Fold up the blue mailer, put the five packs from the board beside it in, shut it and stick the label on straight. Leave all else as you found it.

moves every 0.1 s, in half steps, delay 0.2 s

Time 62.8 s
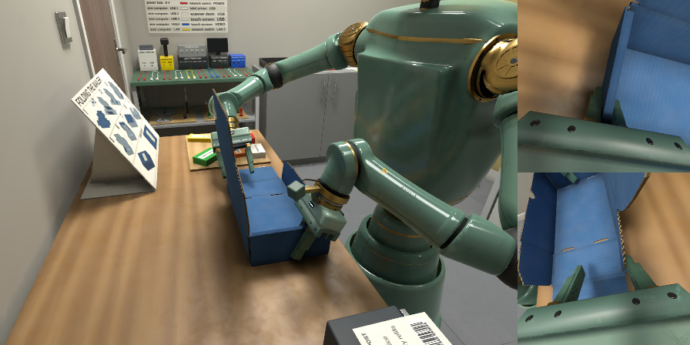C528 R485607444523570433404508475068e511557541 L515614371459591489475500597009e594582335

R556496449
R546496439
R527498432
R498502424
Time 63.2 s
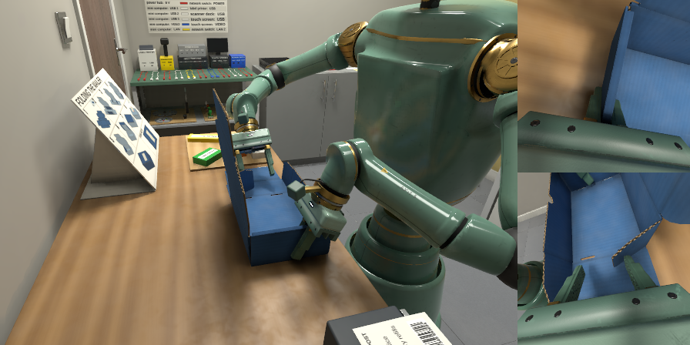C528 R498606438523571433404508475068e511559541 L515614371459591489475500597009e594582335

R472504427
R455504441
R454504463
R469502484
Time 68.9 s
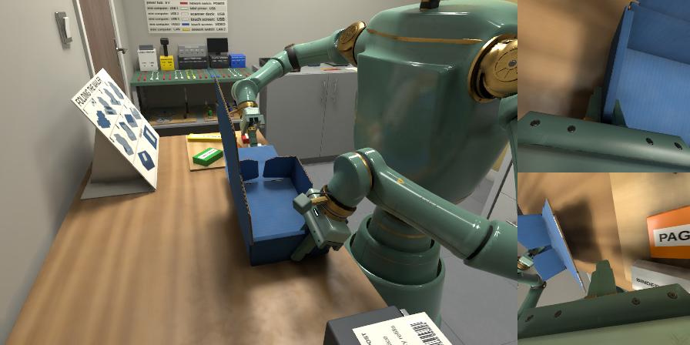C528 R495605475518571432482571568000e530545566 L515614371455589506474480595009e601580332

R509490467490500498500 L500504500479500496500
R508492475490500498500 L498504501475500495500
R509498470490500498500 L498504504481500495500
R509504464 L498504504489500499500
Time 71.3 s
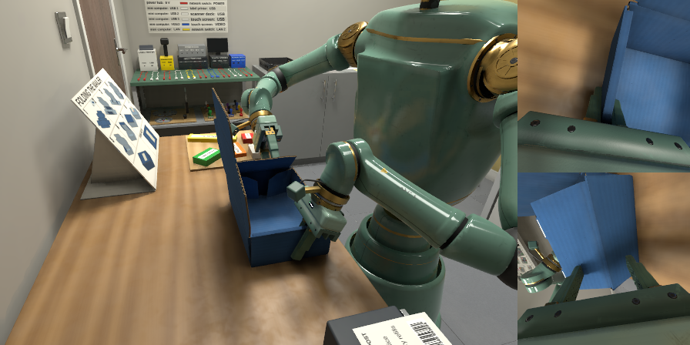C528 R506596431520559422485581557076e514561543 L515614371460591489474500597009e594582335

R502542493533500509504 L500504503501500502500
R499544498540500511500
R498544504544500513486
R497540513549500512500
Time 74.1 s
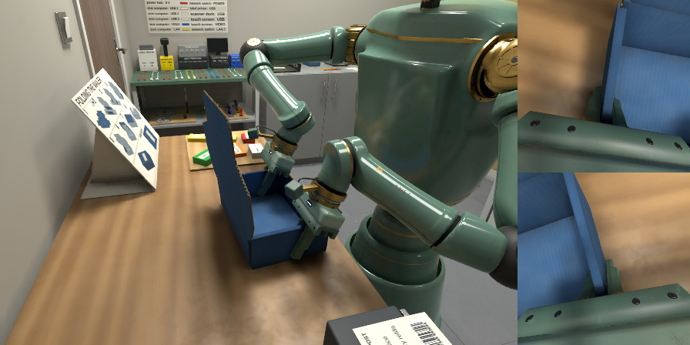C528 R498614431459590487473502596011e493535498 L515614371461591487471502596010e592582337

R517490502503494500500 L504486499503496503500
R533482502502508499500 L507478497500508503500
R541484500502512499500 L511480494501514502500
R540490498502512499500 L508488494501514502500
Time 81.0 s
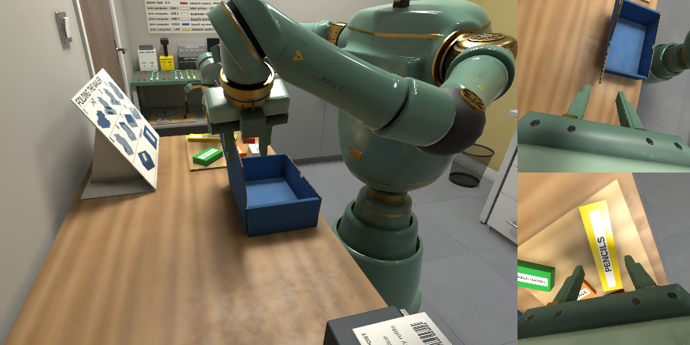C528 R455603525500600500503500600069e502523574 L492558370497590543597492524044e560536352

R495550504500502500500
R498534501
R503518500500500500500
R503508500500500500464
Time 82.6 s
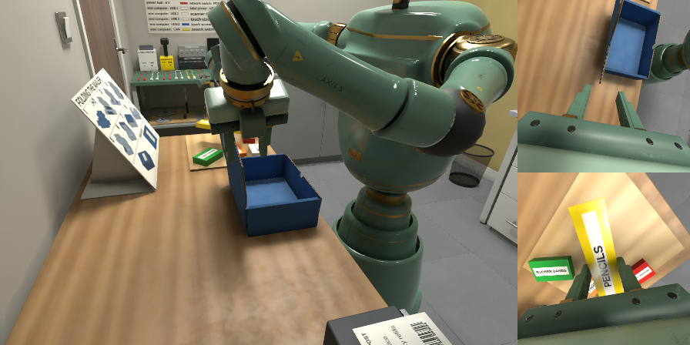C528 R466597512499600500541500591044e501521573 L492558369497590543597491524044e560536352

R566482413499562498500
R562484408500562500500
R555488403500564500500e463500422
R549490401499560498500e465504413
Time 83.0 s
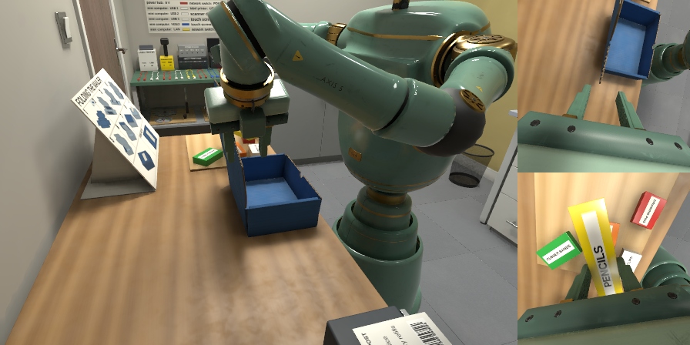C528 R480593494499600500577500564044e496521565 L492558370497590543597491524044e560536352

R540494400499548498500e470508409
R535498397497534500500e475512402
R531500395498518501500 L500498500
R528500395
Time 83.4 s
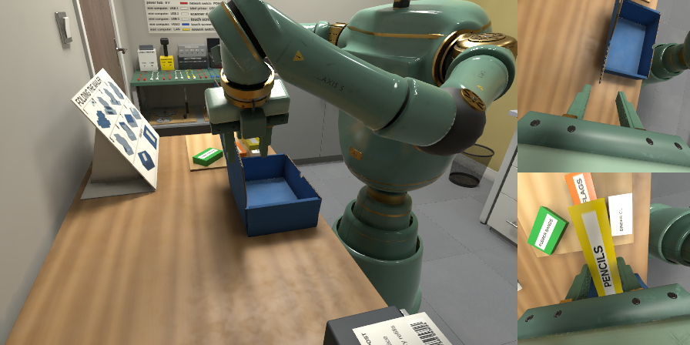C528 R490591473500600501596500529044e488522547 L492558370497590543597491524044e560536352

R527500393
R525500395
R525500395
R525500395
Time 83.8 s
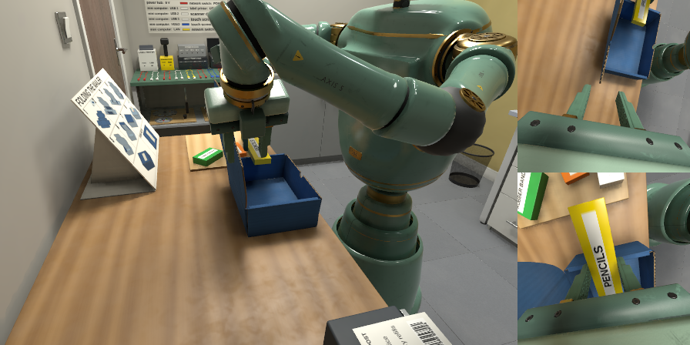C528 R495591454500600501597500524044e486524524 L492558369497590543597491524044e560536352

R525500392
R524500400
R516498438
R505498478
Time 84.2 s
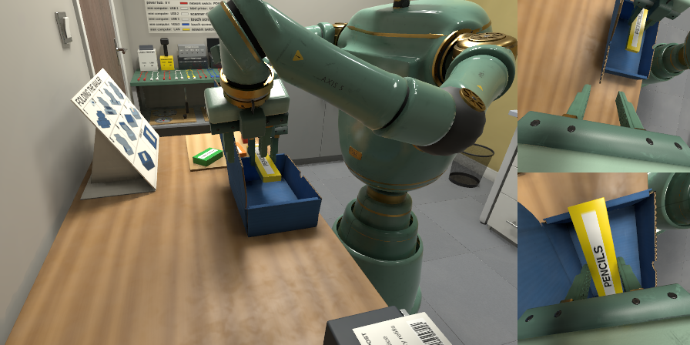C528 R501592429500600501597499524044e489526502 L492558369497590543597491524044e560536352

hold
hold
hold
hold
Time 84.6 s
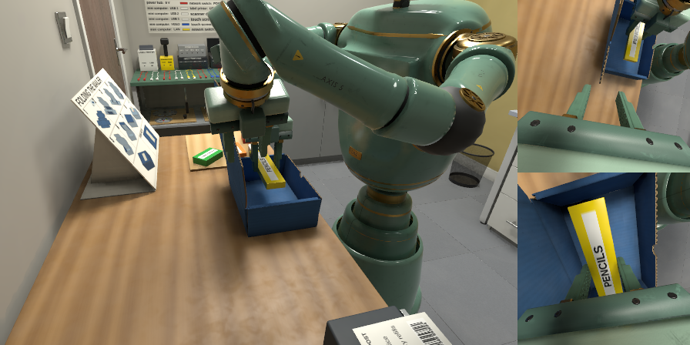C528 R502592424500600500597500524044e492526494 L492558370497590543597492524044e560536352

R501536502
R500572500
R500588500
R500582500
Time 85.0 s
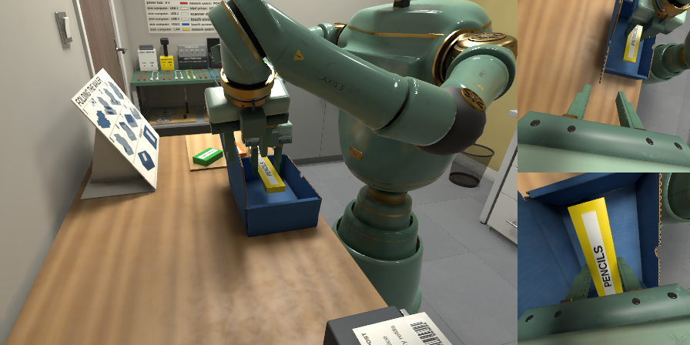C528 R502597424500600500597500525044e492528494 L492558369497590543597492524044e560536352

R501564502
R501540502
R500520500
R500510500500500500514
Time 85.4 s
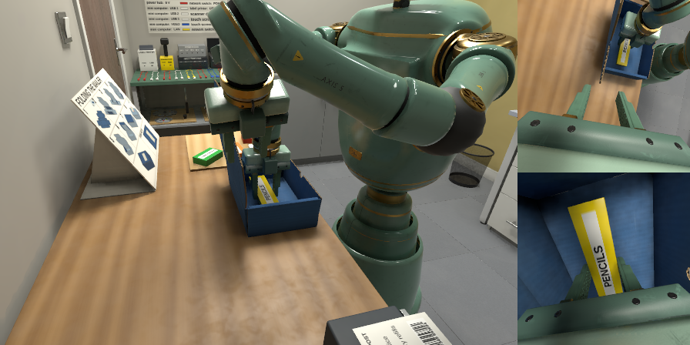C528 R502613423500600500597500525044e494538493 L492558369497590543597492524044e560536352

R500502500500500500510
hold
hold
R501492502
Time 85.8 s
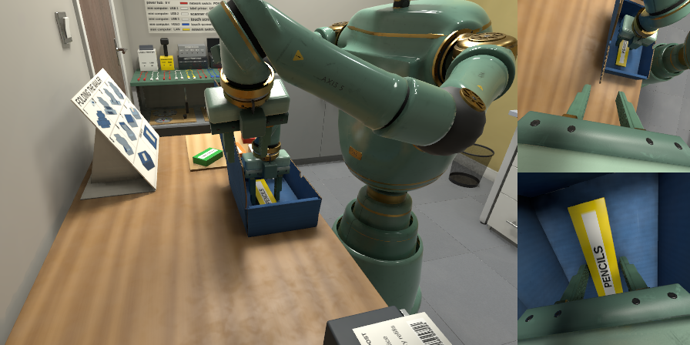C528 R502615423500600500597500525054e494540493 L492558369497590543597491524044e560536352

R501454502
R500412503
R500394513
R497404528500500500525
R488438561
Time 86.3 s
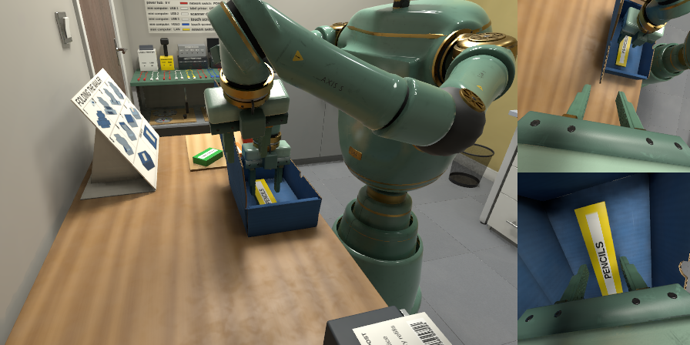C528 R501606424500600500597500525054e493535494 L492558369497590543597491524044e560536352

R480472593
R477492609
R477498611
R477498611e489486607
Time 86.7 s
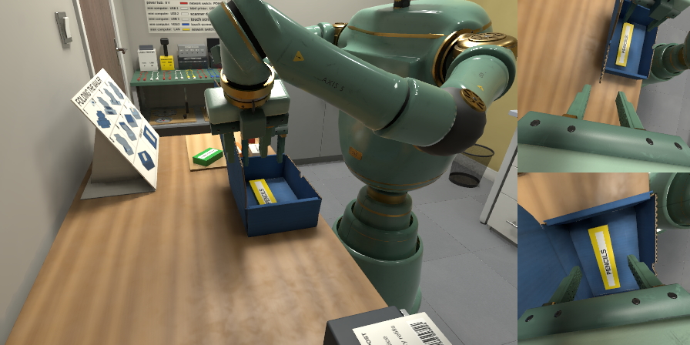C528 R499592435499600500597501525079e488526506 L492558369497590543597491524044e560536352

R477498611e497484608
R477498611502504499500
R477500611502510499500
R476500610502526499500
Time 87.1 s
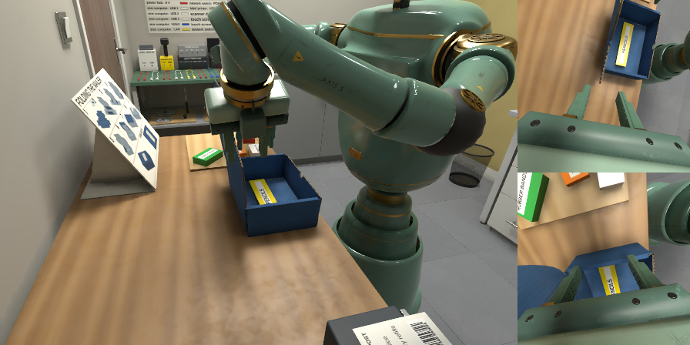C528 R494591458499600499597501525079e486523529 L492558369497590543597491524044e560536352

R468502603502542499500
R444512584502552499500
R422524556502554499500
R406530520502554499500
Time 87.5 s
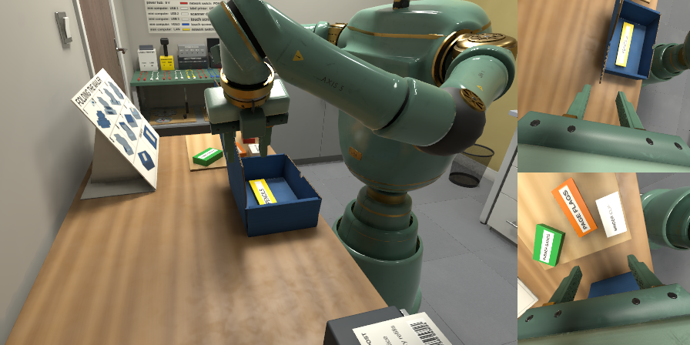C528 R488591480500600499600501507079e490524552 L492558369497590543597492524044e560536352

R400534491501554502500
R399540477501548502500e480520444
R409540476501540502500
R443526484500524503500
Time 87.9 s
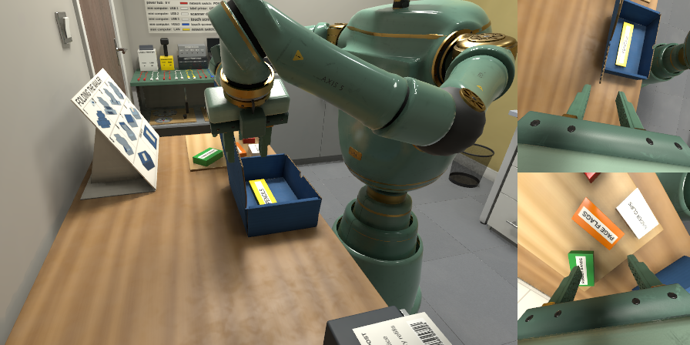C528 R470597486501600500595499468079e491528554 L492558369497590543597492524044e560536352

R479510494
hold
hold
R497524503
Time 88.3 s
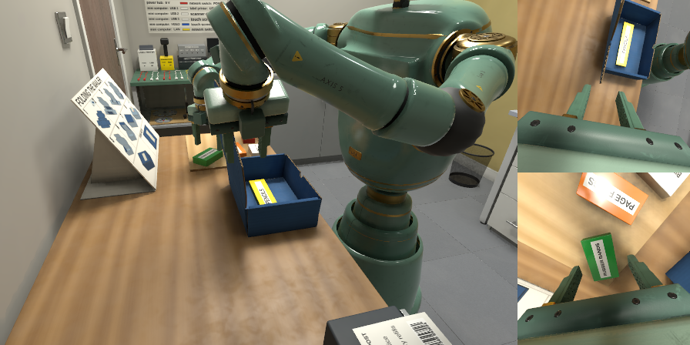C528 R457603483500600500587500451079e488531546 L492558369497590543597491524044e560536352

R494548505500502500500
R495550504
R498534501
R502520499
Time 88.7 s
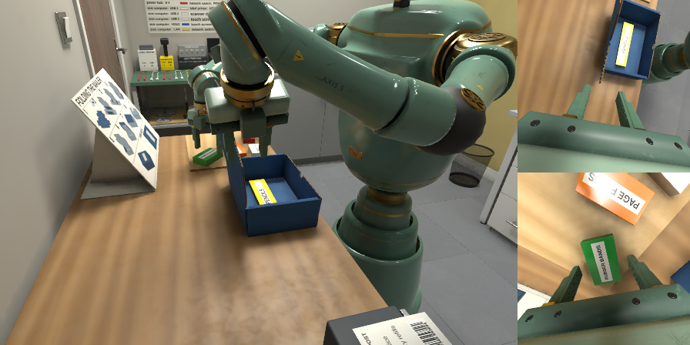C528 R456608484500600500587500451079e488534546 L492558369497590543597492524044e560536352

R502508499
R501502502
R501500502
R501500502500500500464
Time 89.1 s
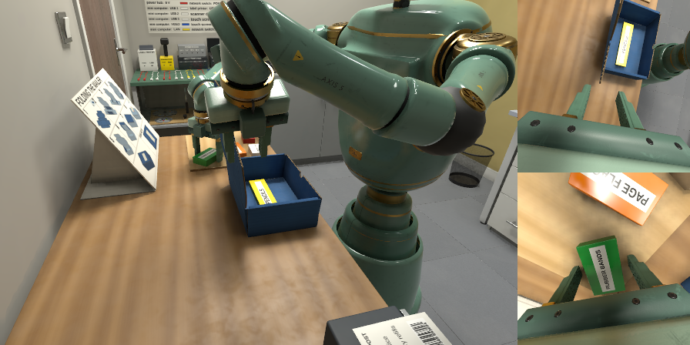C528 R456613484500600500587500450079e488537545 L492558369497590543597492524044e560536352

hold
hold
hold
R506476501500498500500
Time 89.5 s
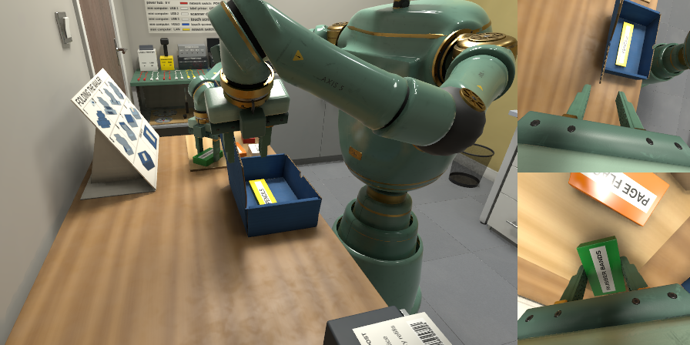C528 R456613484500600500587500450054e489537545 L492558369497590543597492524044e560536352

R510434502500496500500
R532414508500488500500
R567428515500476500500
R592448518500466500500
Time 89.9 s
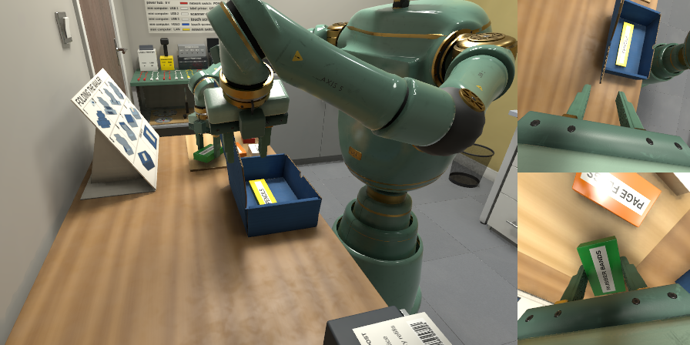C528 R457610484500600500587500451053e489534547 L492558369497590543597491524044e560536352

R602460515502464499500
R599468495500464497500
R592474467500464497500e493480482
R575480437502464499500
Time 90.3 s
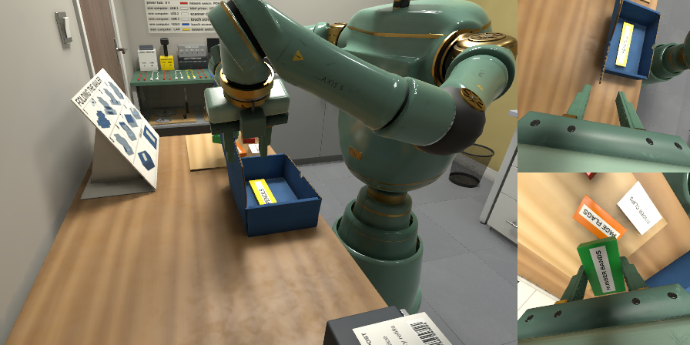C528 R473595487499600500596501471053e492527556 L492558370497590543597491524044e560536352

R555490412502464499500
R538496397502462499500
R531500392499462498500
R528500392497466500500
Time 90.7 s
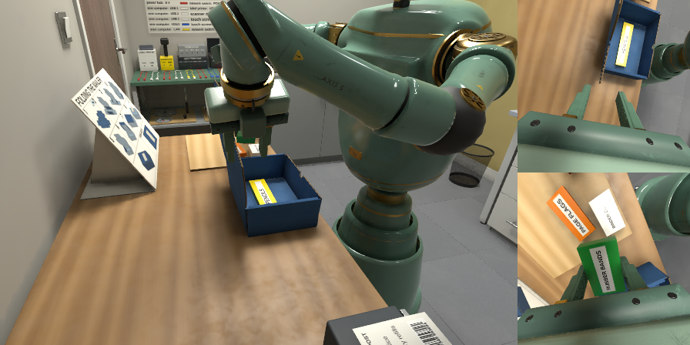C528 R489591475499600501600501497053e488524546 L492558369497590543597492524044e560536352

R527500393498472501500
R527500393498482501500
R527500393
R527500393
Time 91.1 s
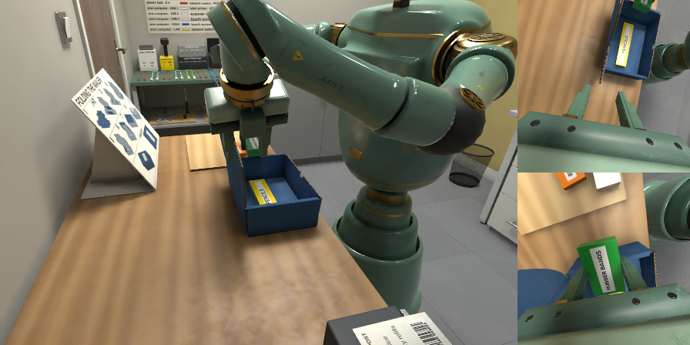C528 R495591453500600501598500521053e486524523 L492558369497590543597492524044e560536352

R527498393498500501500
R527500393
R527500390
R521500415
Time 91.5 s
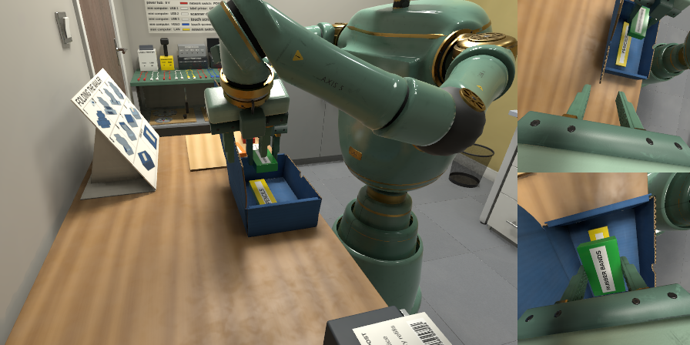C528 R500592430500600501597500525053e490526500 L492558369497590543597492524044e560536352

R510498458
hold
hold
hold
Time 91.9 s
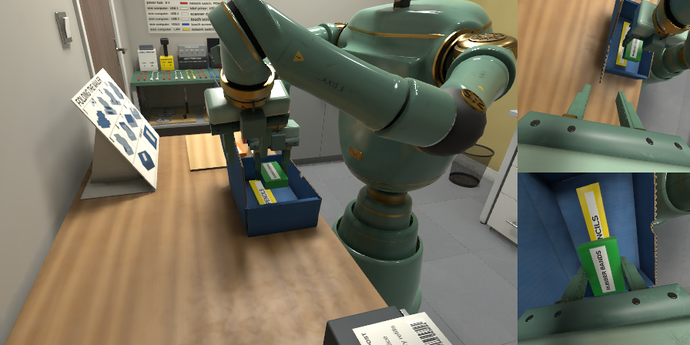C528 R505592413500600501597500525053e498527484 L492558369497590543597492524044e560536352

hold
R501528502
R501556502
R500570500
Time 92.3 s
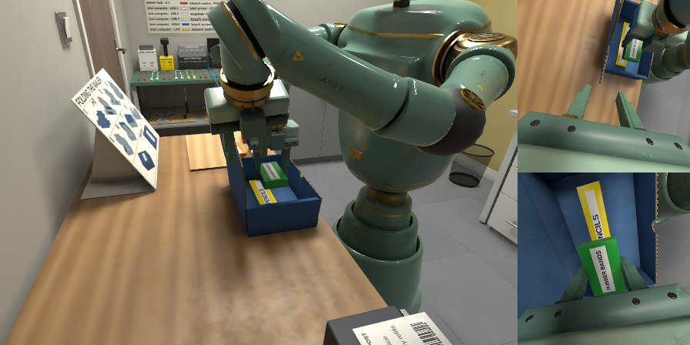C528 R504592413500600500597500525053e497527485 L492558369497590543597492524044e560536352

R500566500
R500552500
R501536502
R501520502
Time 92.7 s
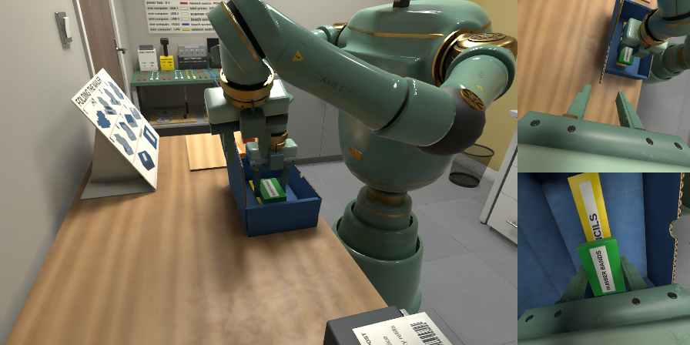C528 R504605413500600501597500525053e499535484 L492558369497590543597491524044e560536352

R500510500500500500515
R500502500500500500510
hold
hold
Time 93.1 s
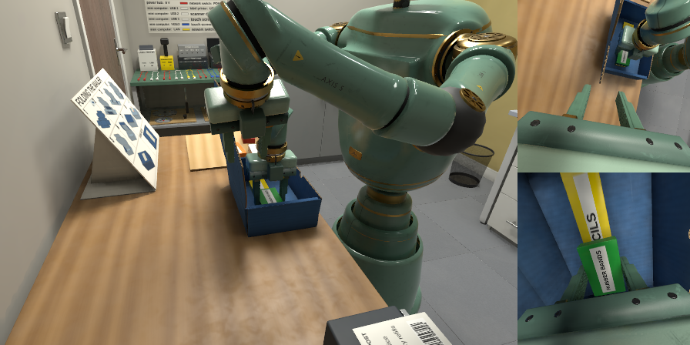C528 R504611413500600501597500525055e499538483 L492558369497590543597492524044e560536352

R501492502
R501454502
R501414504
R496406529
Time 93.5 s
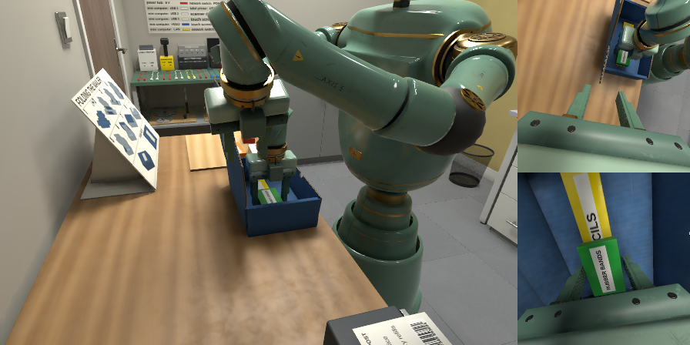C528 R504610413500600501597500525063e499538483 L492558369497590543597491524044e560536352

R488426559500500500506
R480458586
R478484603
R477498611
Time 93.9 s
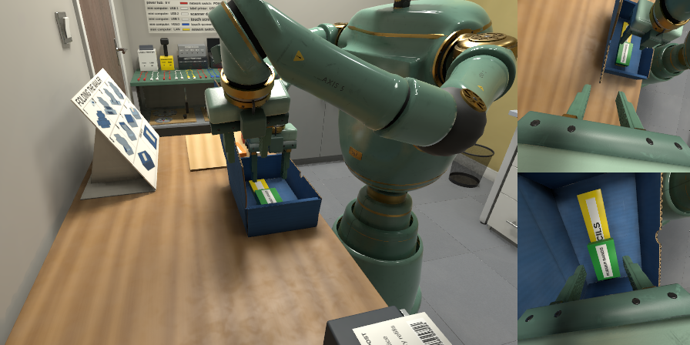C528 R503593419499600500597501525067e494527490 L492558369497590543597492524044e560536352

R477500614e473486607
R475498615
R477498614
R476500613
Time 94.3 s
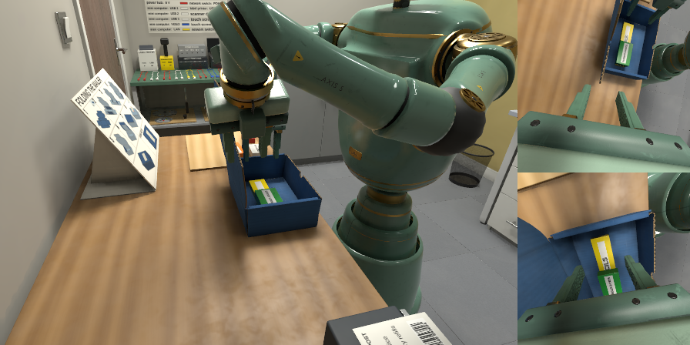C528 R498591441499600499597501525069e487525512 L492558369497590543597491524044e560536352

R476500613
R477500614
R477500614502502499500
R480504614
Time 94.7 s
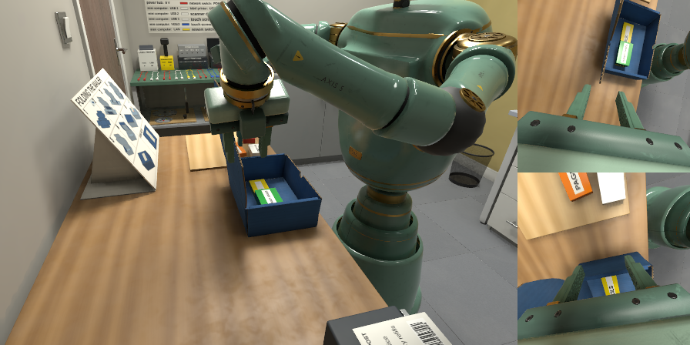C528 R493591464499600499597501525069e486523536 L492558369497590543597491524044e560536352

R484508614502504499500
R490514614502504499500
R494522613502504499500
R498528612e562508589
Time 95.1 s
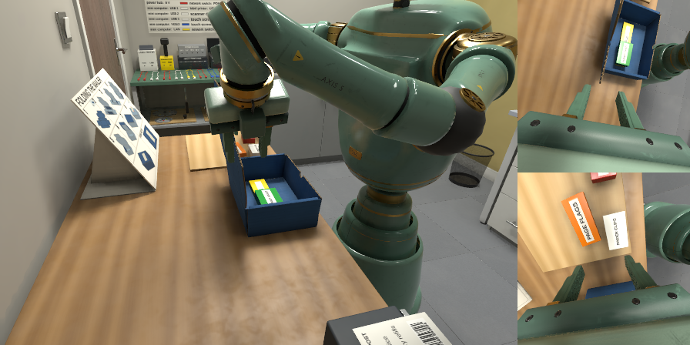C528 R488592488499600499597501523069e493523559 L492558369497590543597491524044e560536352

R500532611503504500500e569508588
R503538608e572516576
R504540597502502499500
R504528562
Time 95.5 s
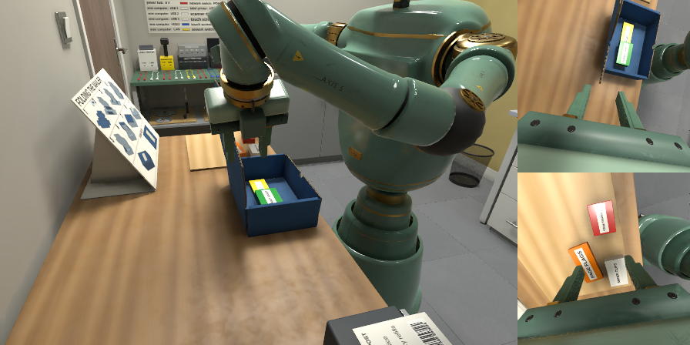C528 R487597511500600499598501521069e506525579 L492558369497590543597491524044e560536352

R502510524
hold
hold
hold
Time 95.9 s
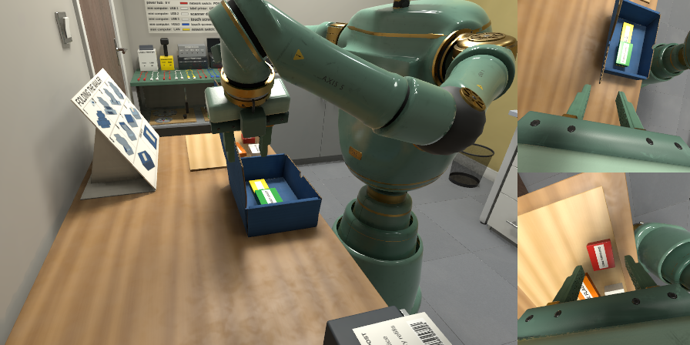C528 R488603525500600500598500520069e516528588 L492557370497590543597492524044e560536352

hold
hold
R501498502
R501498502
hold
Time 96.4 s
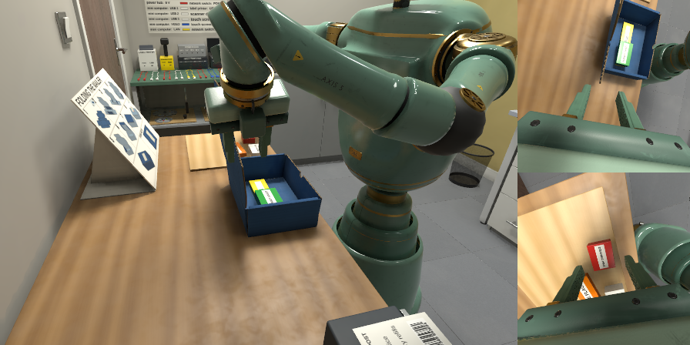C528 R488603525500600500598500520069e516527588 L492558369497590543597492524044e560536352

hold
R498524501500502500500
R497548503500504500500
R498548501
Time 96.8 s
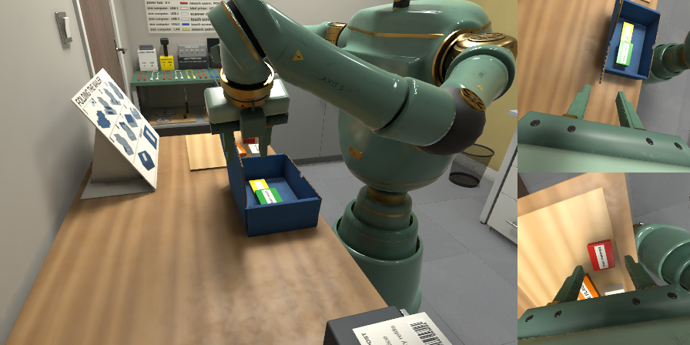C528 R488603525500600500598500520069e516527588 L492558369497590543597492524044e560536352

R498534501
R501520502
R501510502
hold
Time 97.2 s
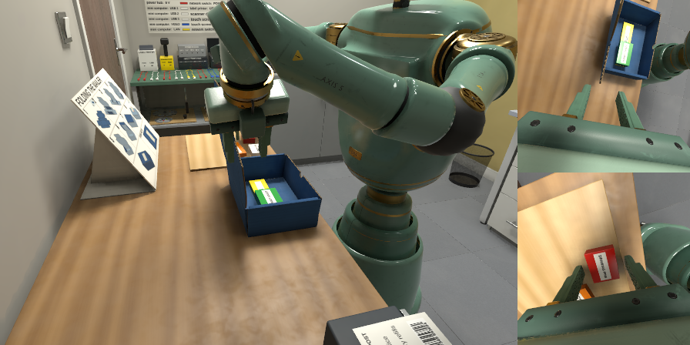C528 R487612525500600500598500518069e514530587 L492558369497590543597492524044e560536352

hold
R502500499500500500464
hold
hold
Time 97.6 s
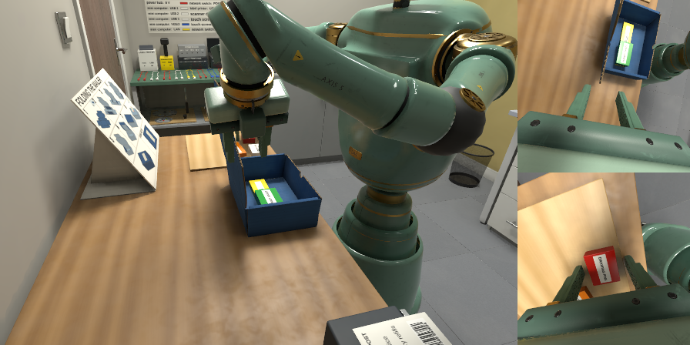C528 R487613525500600500598500518067e514530586 L492558369497590543597492524044e560536352

hold
R500492500
R501456494
R500420484
R499420454
